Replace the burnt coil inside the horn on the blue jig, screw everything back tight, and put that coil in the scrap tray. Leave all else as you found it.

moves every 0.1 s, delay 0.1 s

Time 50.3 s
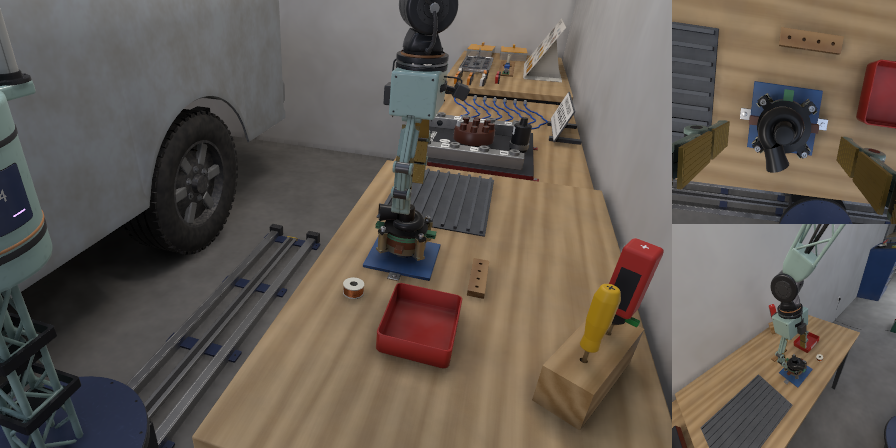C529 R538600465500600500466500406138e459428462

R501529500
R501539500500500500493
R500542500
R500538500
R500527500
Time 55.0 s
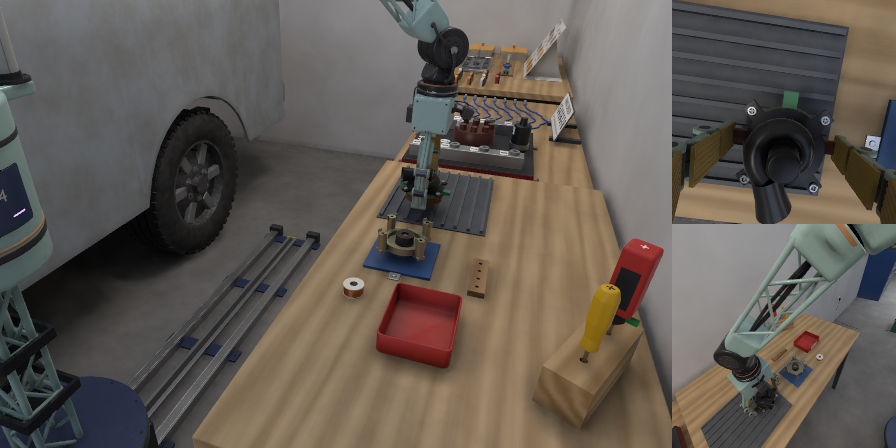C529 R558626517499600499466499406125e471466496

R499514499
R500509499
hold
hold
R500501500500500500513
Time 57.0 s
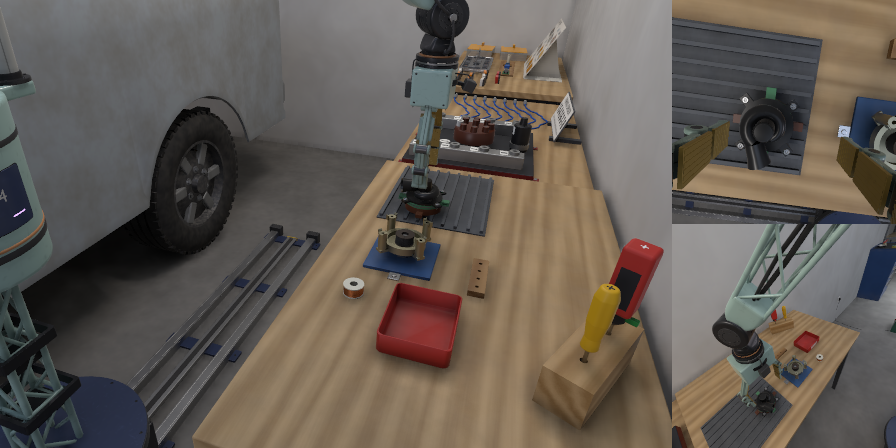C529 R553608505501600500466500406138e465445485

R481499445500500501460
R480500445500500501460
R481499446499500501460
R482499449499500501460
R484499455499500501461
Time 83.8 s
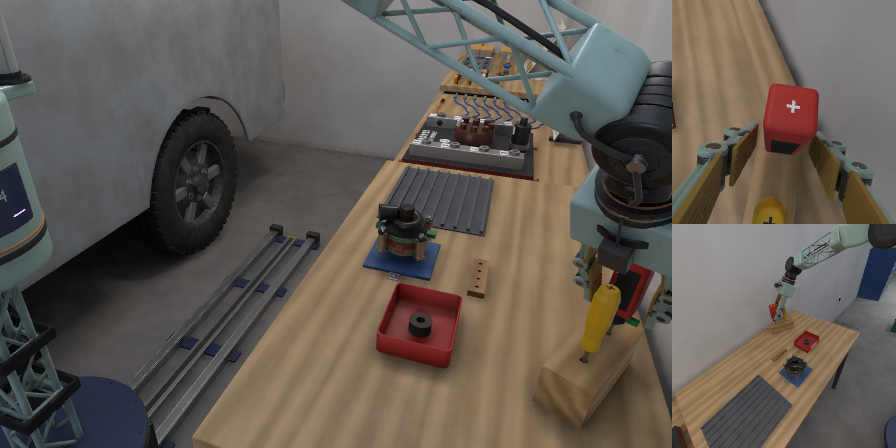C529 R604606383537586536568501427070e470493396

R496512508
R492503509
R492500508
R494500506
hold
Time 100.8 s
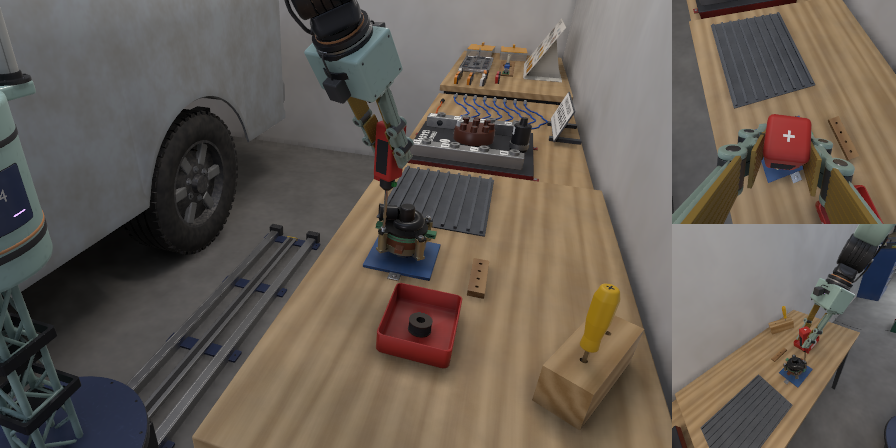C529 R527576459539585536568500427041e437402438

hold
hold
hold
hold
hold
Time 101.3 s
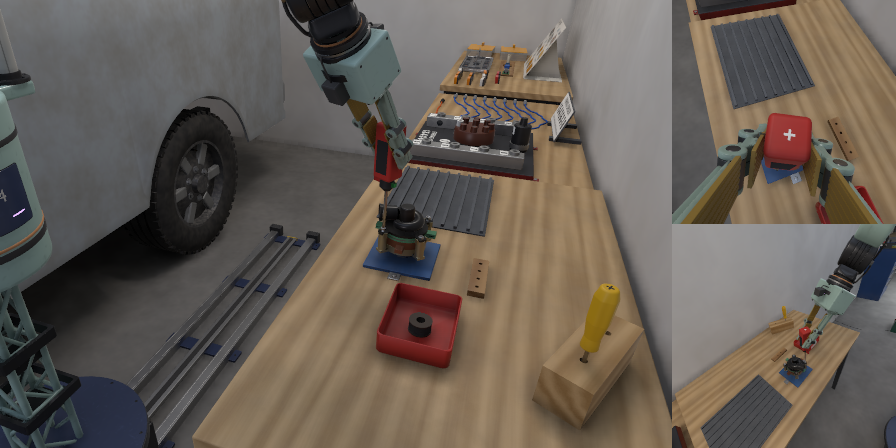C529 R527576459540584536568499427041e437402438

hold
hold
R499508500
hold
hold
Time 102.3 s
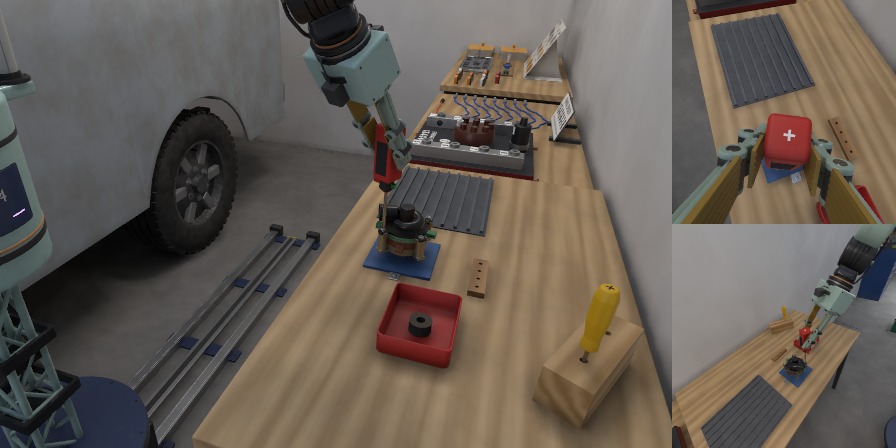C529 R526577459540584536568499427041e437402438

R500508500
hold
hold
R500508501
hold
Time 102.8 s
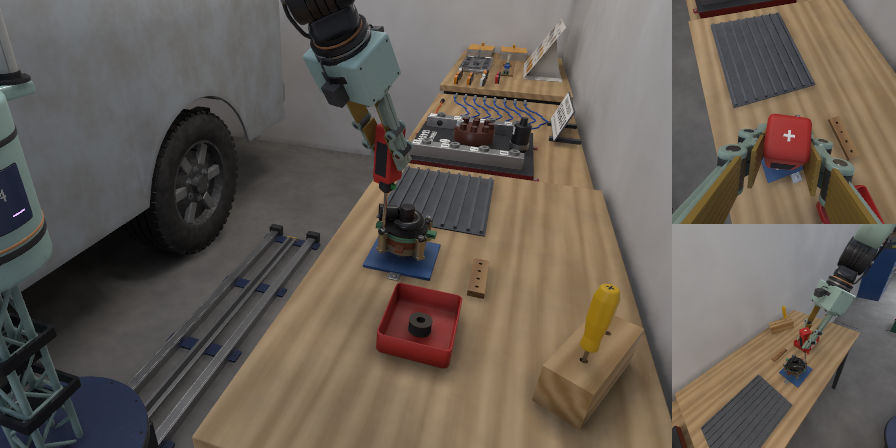C529 R526577459539585536568499427041e437402438

hold
hold
hold
R500508500
hold
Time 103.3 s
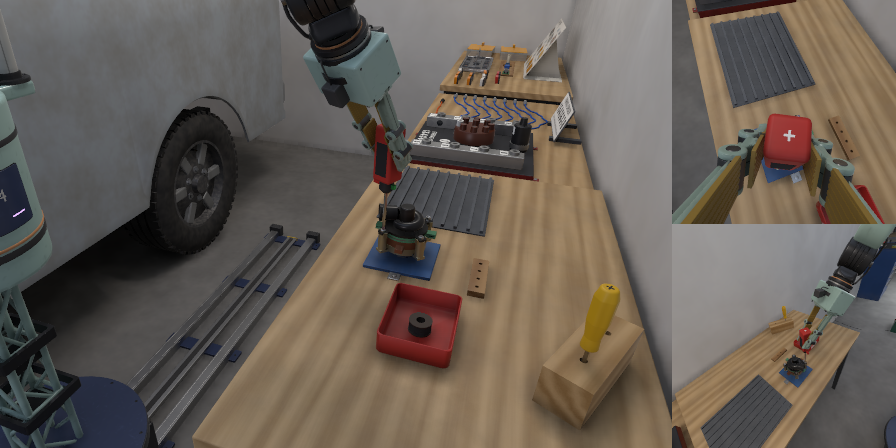C529 R527578459539585536568499427041e438403438

hold
hold
hold
hold
hold
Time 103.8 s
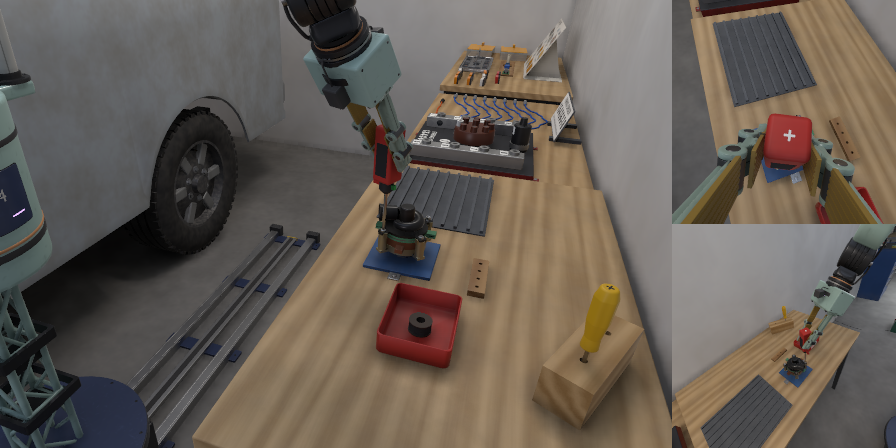C529 R526578459539585537570499428041e438403437

hold
hold
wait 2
R500504501499501500500
R501500501499500500500
R501495501
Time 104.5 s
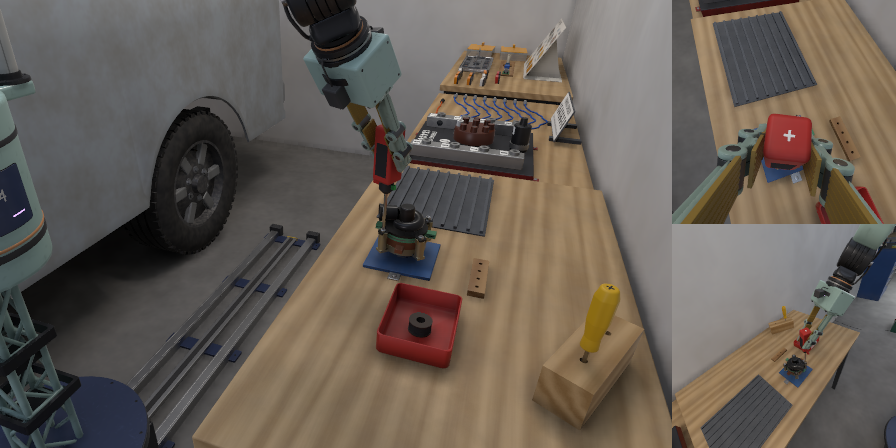C529 R526578459538585536570499428041e438403437

R501487501
R500474501
R501463500
R508470503
R519481509
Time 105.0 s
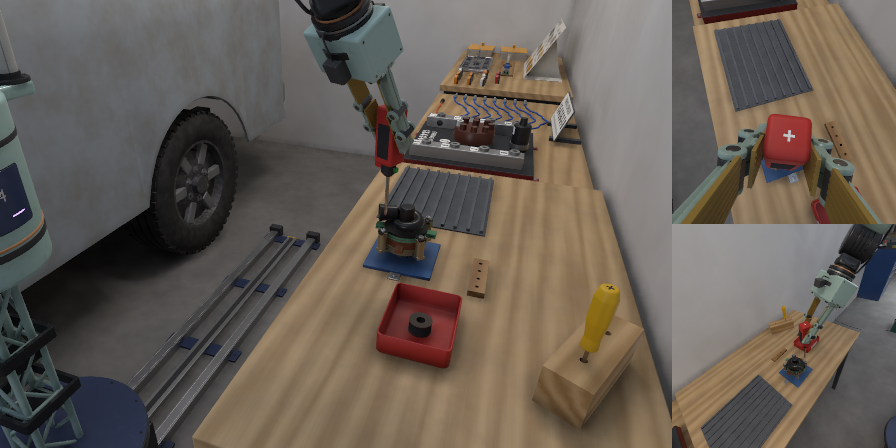C529 R528566460539585535569499428041e431396440

R532490515
R541496519500501500500
R544500521500502499500
R540503520500502498500
R527511513
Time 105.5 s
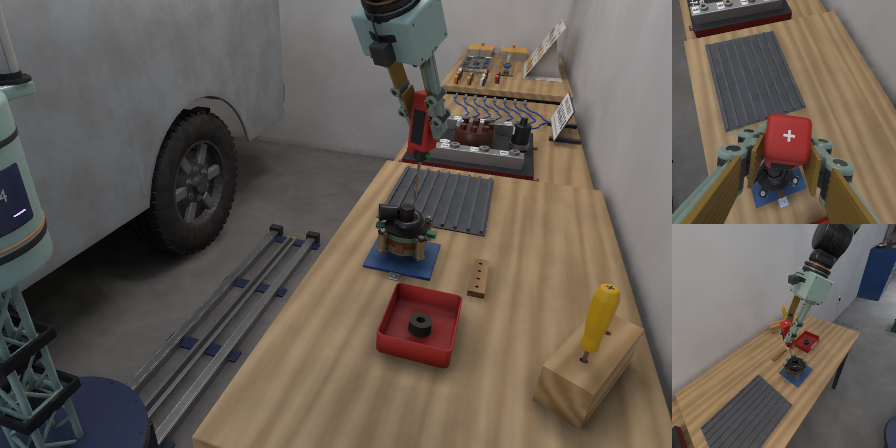C529 R547565469536586535569500427041e439403446

R516522507
R507528503501501498500
R501526500
R498519499
R499512499
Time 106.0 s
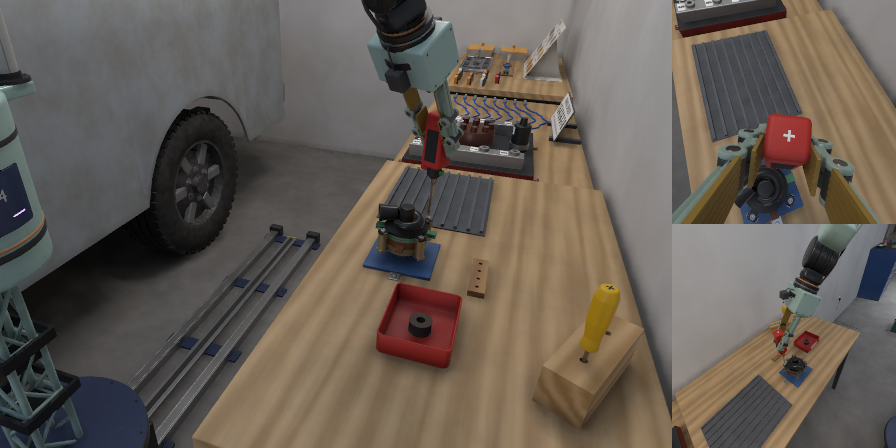C529 R552576471539585535568499427041e446411447

R498508499
hold
hold
hold
hold
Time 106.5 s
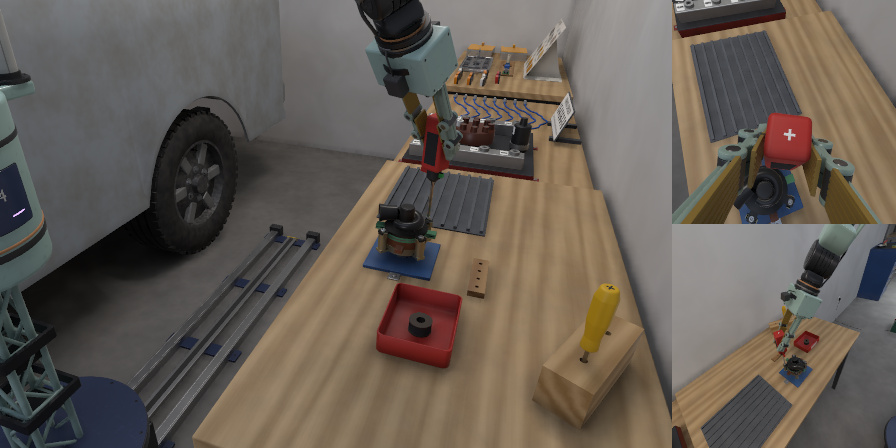C529 R551577471539585535568499427041e447411447

hold
hold
hold
R499508500
hold
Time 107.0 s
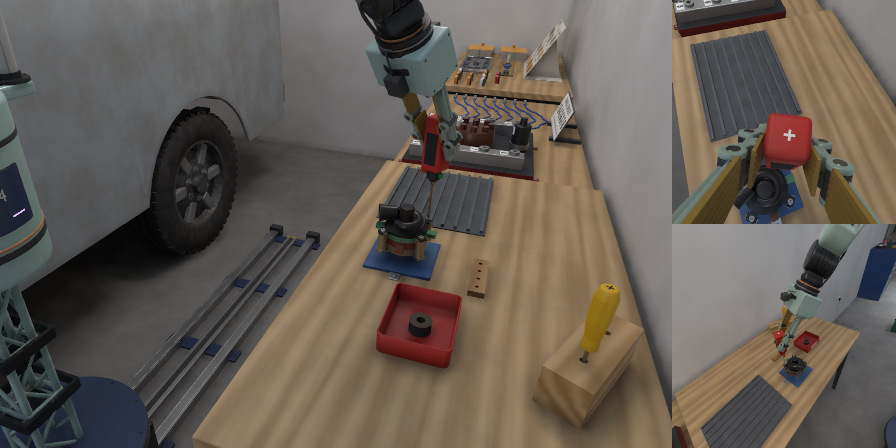C529 R551577471539585535568499427041e447411447

hold
hold
R499508499
hold
hold
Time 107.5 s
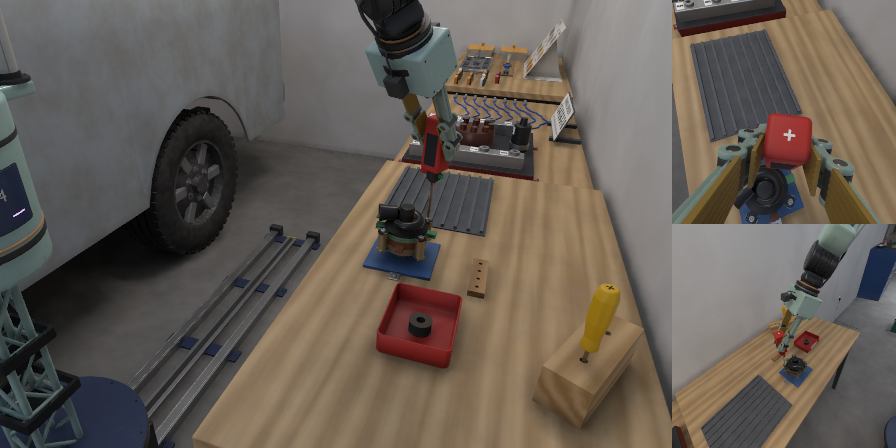C529 R551577471539585535568499427041e447412447

R499508500
R499508500
hold
hold
R499508500
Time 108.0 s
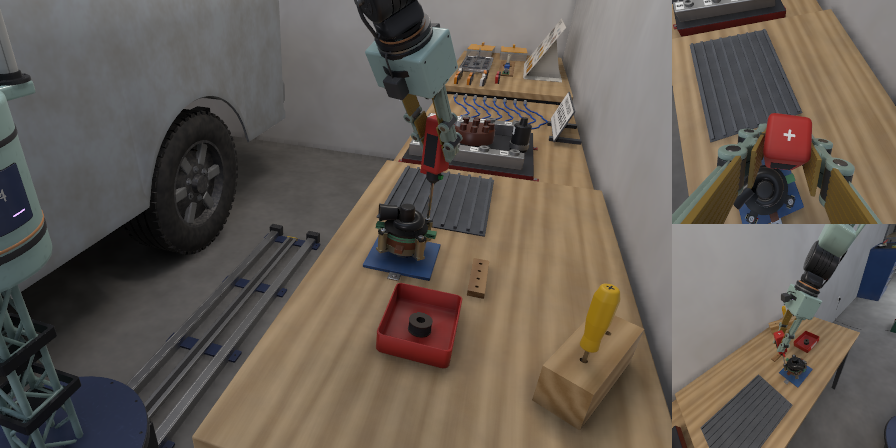C529 R551577471539585535568499427041e447412447

R499508500
hold
hold
hold
R499508499
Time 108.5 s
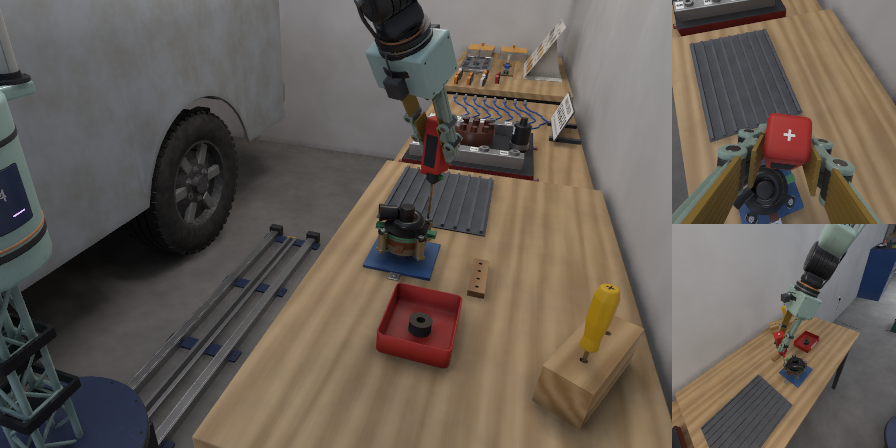C529 R551578471539585535568499427041e447412447

hold
hold
hold
hold
hold
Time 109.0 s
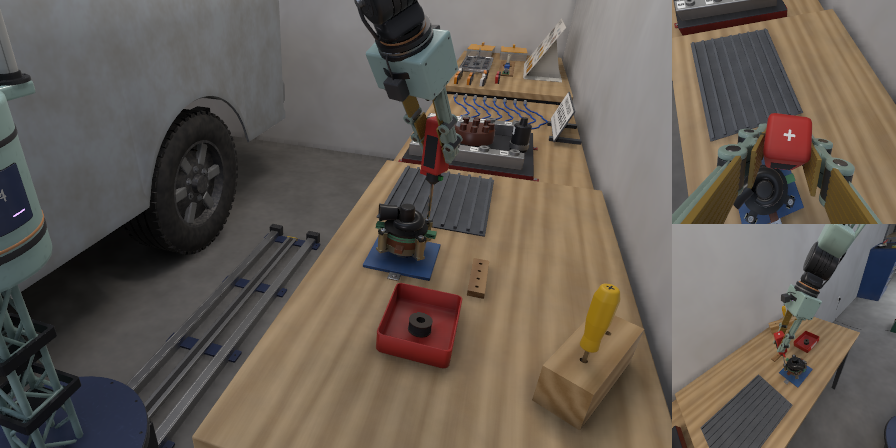C529 R551578471539585536569499427041e447412446

hold
hold
hold
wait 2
R500503500499501500500
R500500500499500500500
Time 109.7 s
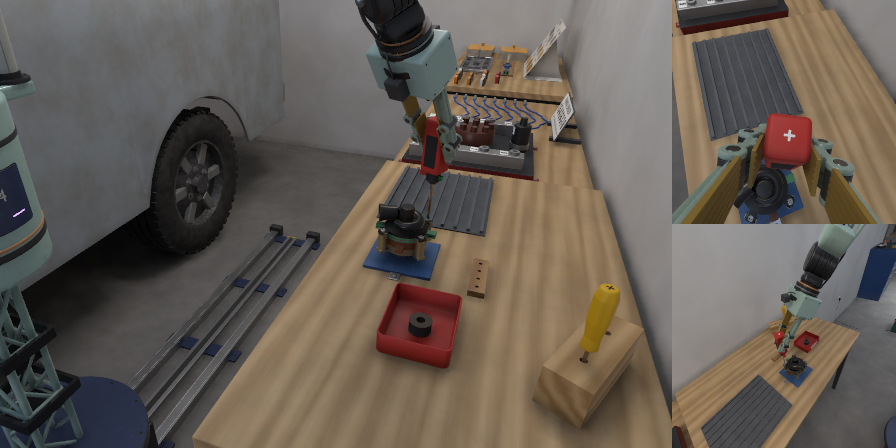C529 R551578471538585536569499428041e447412446

R500493500
R500484500
R501469499
R501457496
R506469487
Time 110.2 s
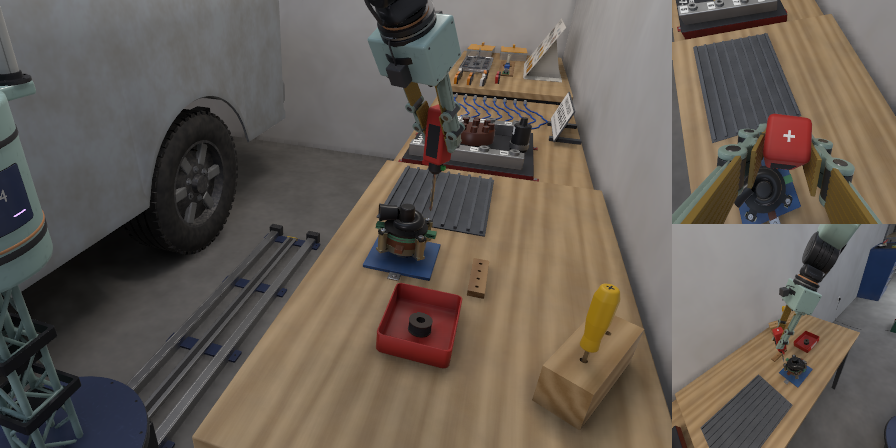C529 R551568470539585535569498428041e442406447

R515485478501500501500
R523495465501501501500
R528498456
R531501452
R532503451
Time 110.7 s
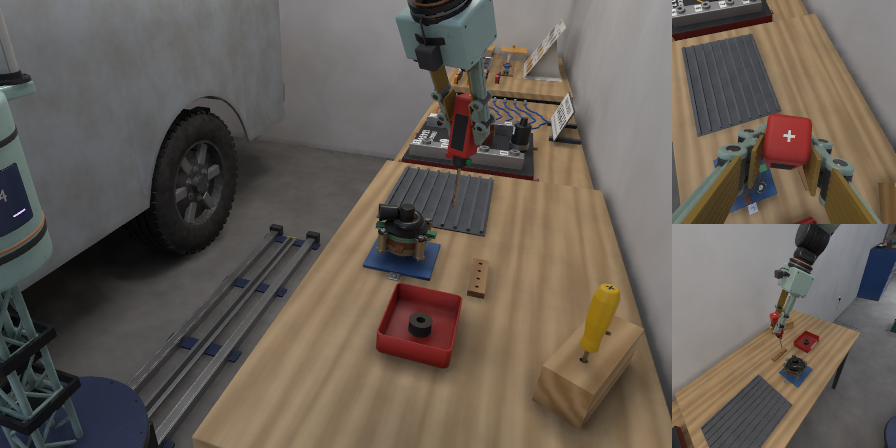C529 R563564452537586535569500427041e446412436

R532502452
R532502452
R532503452
R532503452
R532503451
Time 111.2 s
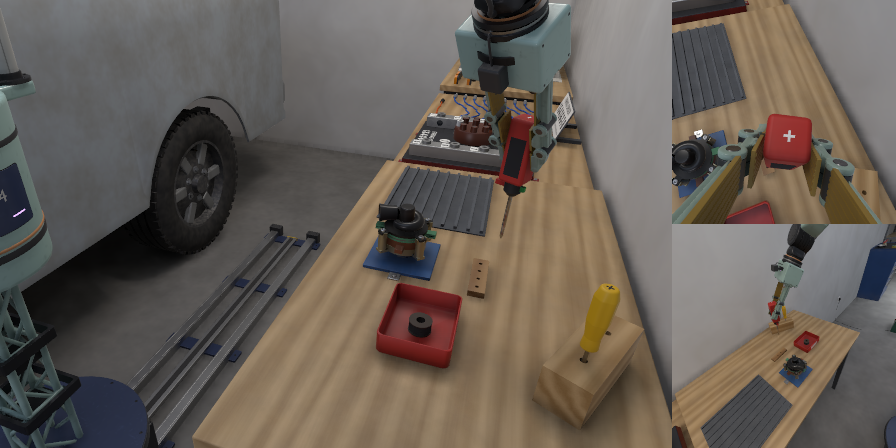C529 R580566426536586535569501428041e454428421

R532503452500502497500
R532503452
R532503453
R532502452
R532504454
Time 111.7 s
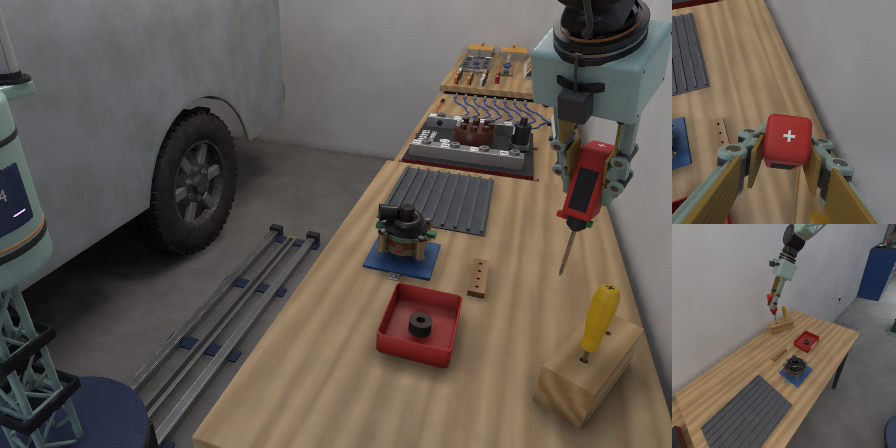C529 R594567403537586535568501427041e460444410

R528507460
R522509469
R514512482
R507512493
R503508500
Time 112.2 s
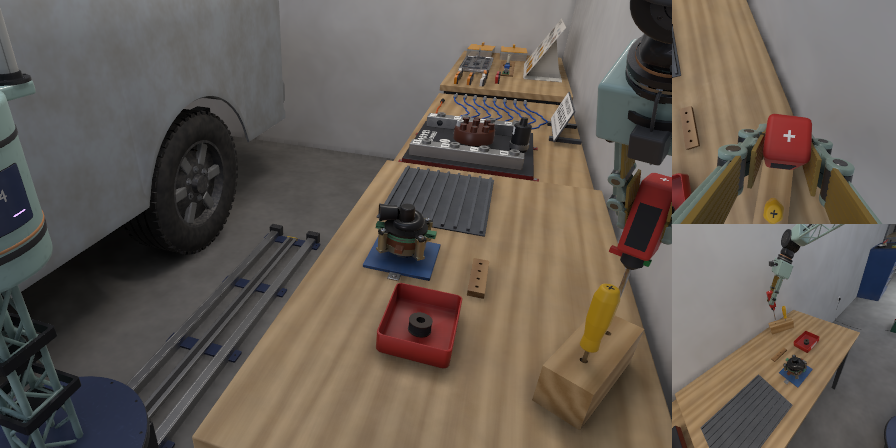C529 R605573386538585535568500427041e466471399

R500502501
hold
hold
R500505501
R500511501
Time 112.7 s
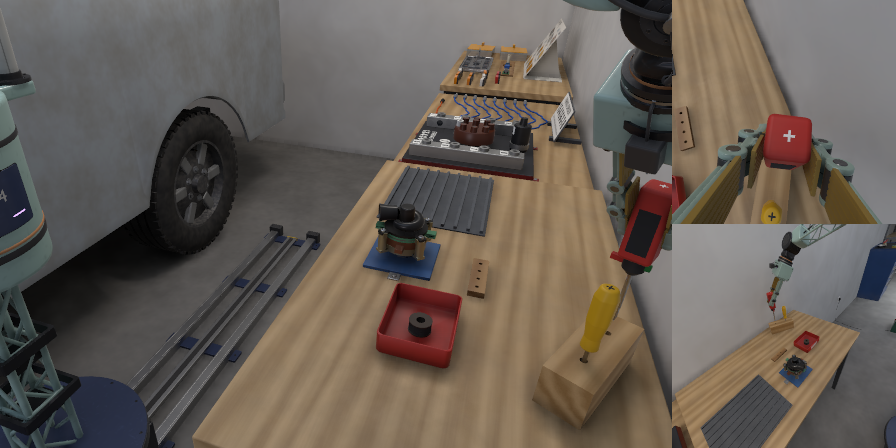C529 R605574386539585534568499426041e466471399

R500517501
R499519500500500500500
R499520500
R500522500
R500527500
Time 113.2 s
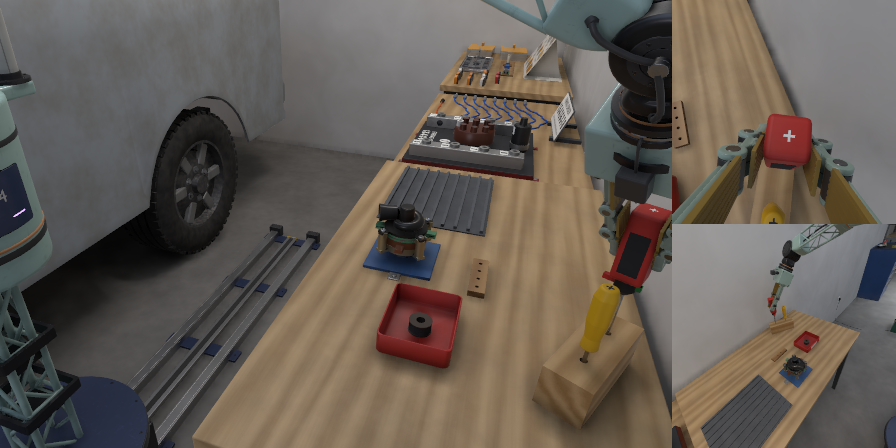C529 R605585386539585535568499426041e468477399

R500531500
R500526500
R500516500
R499506500
hold
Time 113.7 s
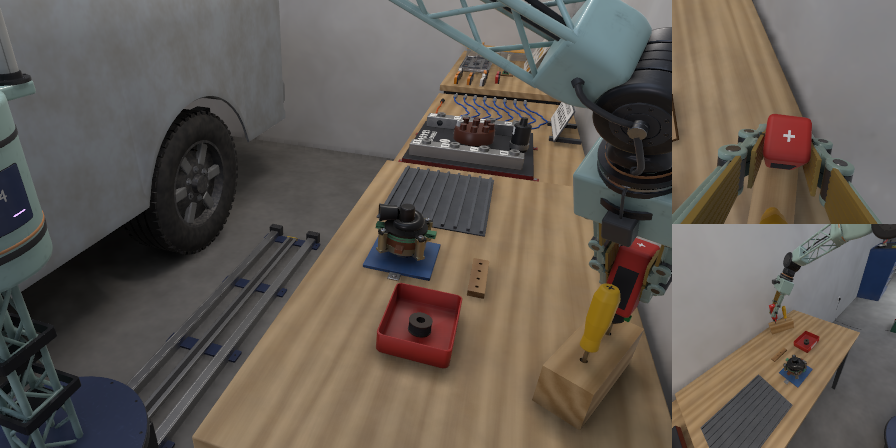C529 R605596386539585535568499426041e469484398

hold
hold
R500500500500500500528
hold
hold
hold
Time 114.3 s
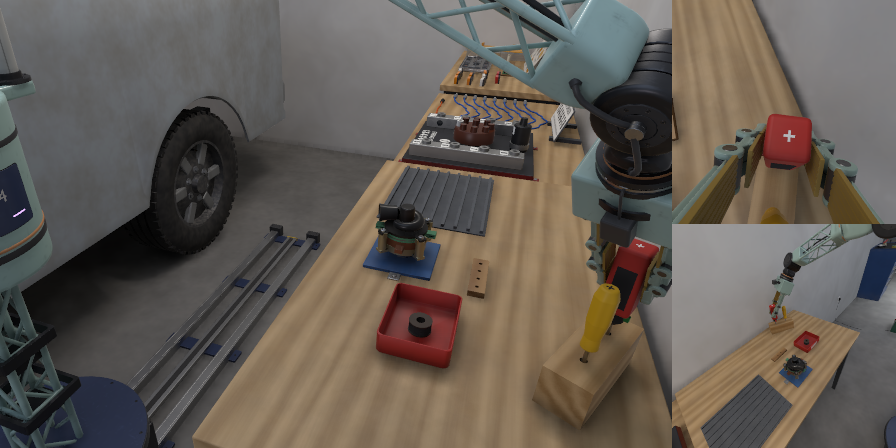C529 R605596386539585534568499426060e469483398

hold
hold
R500504500
R499509499
R497519498500499501500
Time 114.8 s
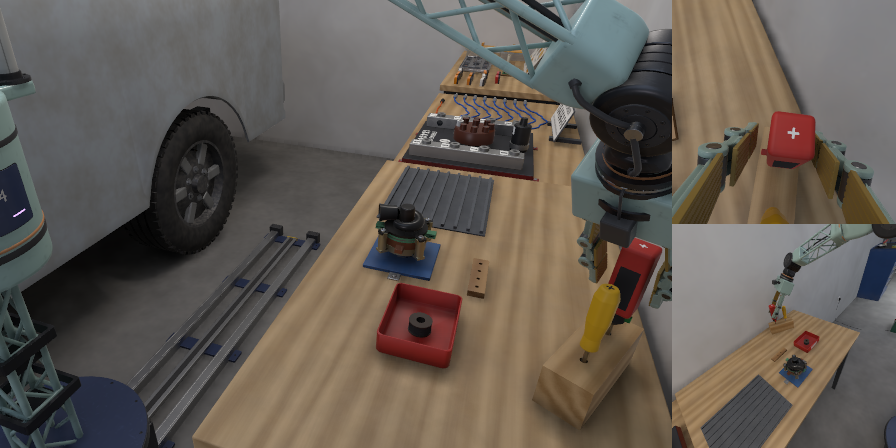C529 R605597386539585534568499426069e469484398

R495528497
R497529496
R501520494501500500500
R505509492
R506505492
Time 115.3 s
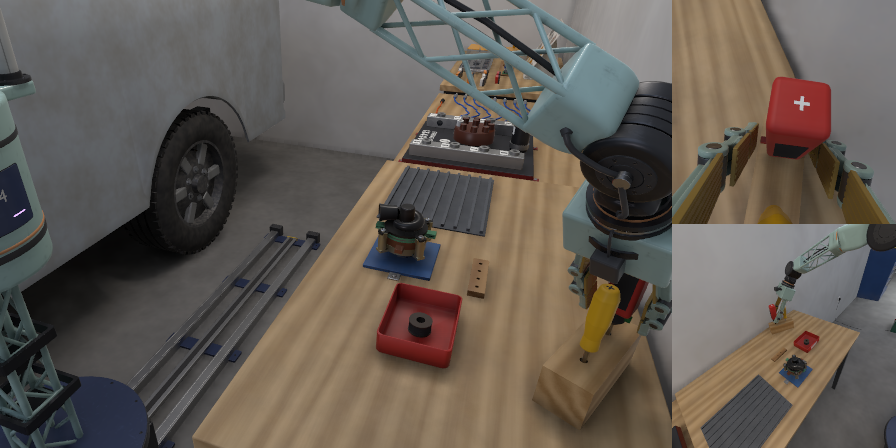C529 R604608384537586535569500427069e470496396

R506502494
R504500496
hold
hold
hold
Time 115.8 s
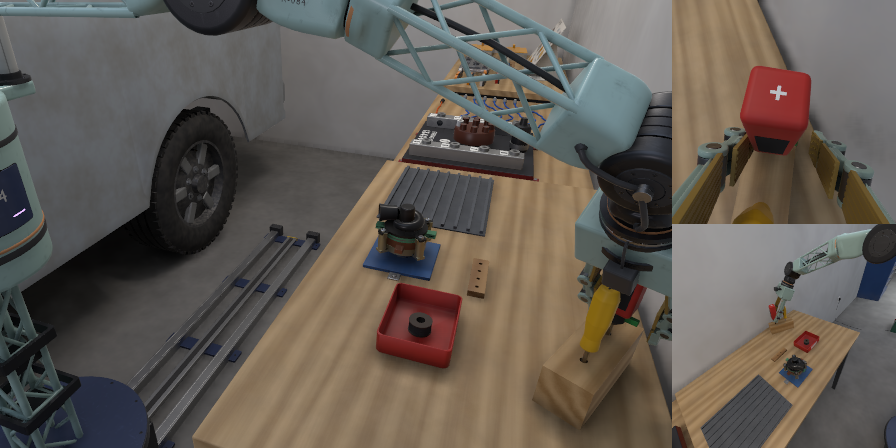C529 R606609382537586536569500427069e470501395

R498496502
R495490504
R493478502
R492469499
R491459495
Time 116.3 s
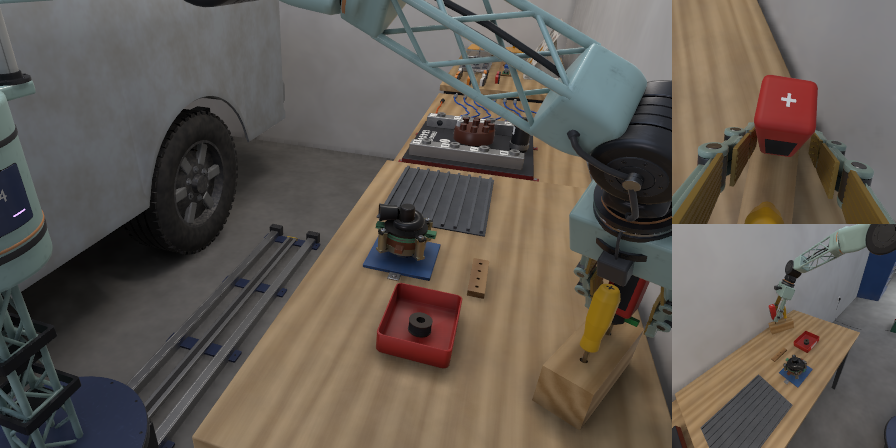C529 R604603383538585535568500427069e469488395

R490453494500499501500
R489450493
R488451493500499501540
R486452495
R483454498
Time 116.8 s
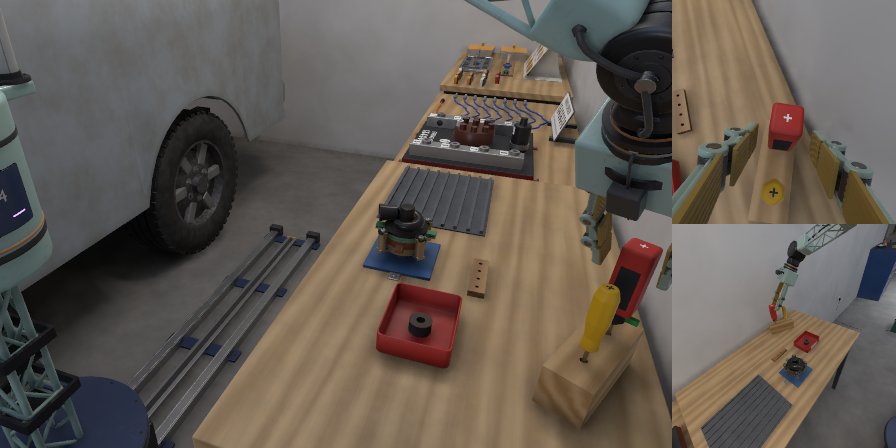C529 R598579379539585535568499427069e462465394

R475462505
R467469510
R464474513
R468478511
R477485508
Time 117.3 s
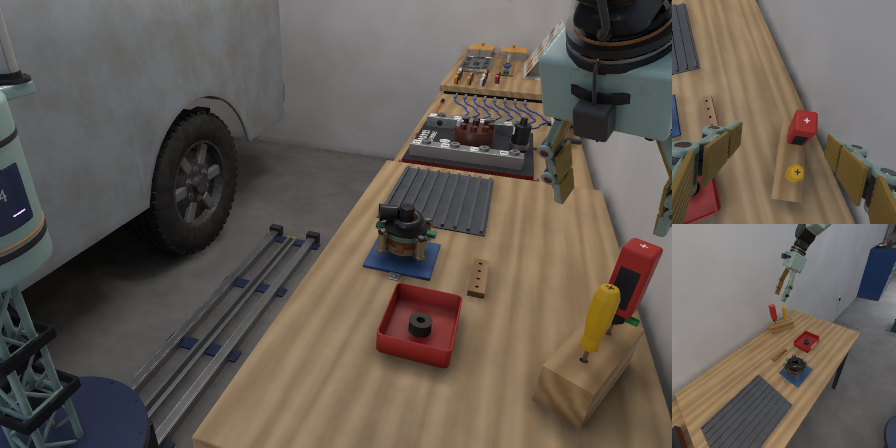C529 R583561383540585535568498427109e451437398

R486491506
R493496503
hold
hold
hold
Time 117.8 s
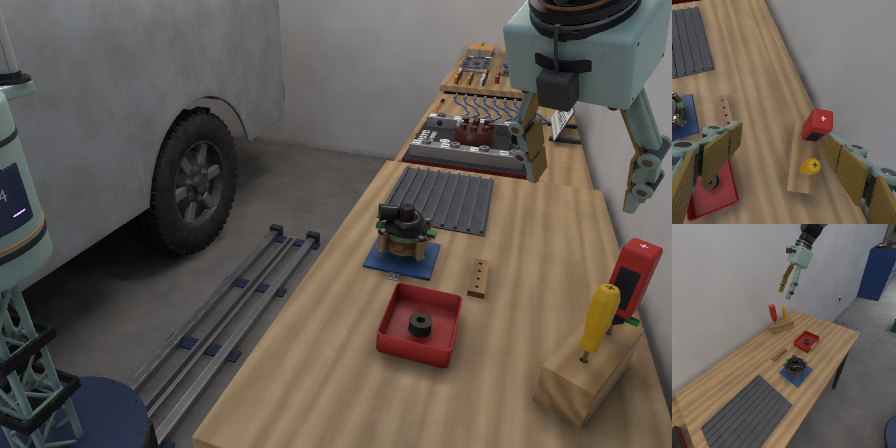C529 R578557385538585535569499427109e449433399

hold
hold
hold
hold
hold
